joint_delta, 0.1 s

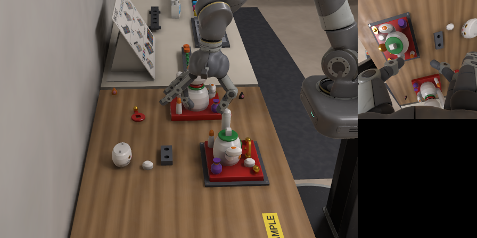R joints 35 20 65 107 -37 70 34, 522 182 180, 6 8 -100, 96 -29 3, 65, tips 0 -45 171, 30 119 162, 0 43 173, -30 124 157. Torso joints 643. Base. Camera 647 1365 904, -3 -84 -54, -100 4 0

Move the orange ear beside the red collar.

R474573460431415555359501t500500500i500504496m500500500r500500500
